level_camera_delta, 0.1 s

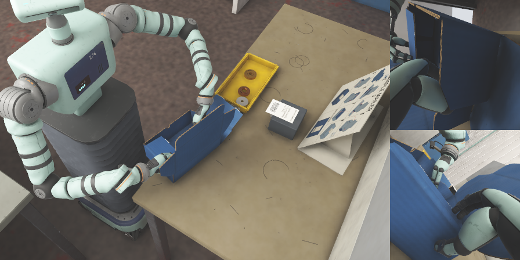R -88 1095 591, 50 84 20, 64 -51 58, 50, tips 13 10 105, 17 73 105, 3 73 105. L 51 1129 764, 45 80 -38, 74 -10 67, 0, tips 16 -31 104, 18 -40 105, 4 -39 102. Base. Camera 2063, 0 83 56, 100 0 0

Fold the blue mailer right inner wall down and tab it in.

R501503500500500501497t500501500i500497500m500497500 L502502500513497512500t503462476i497525483m501512492
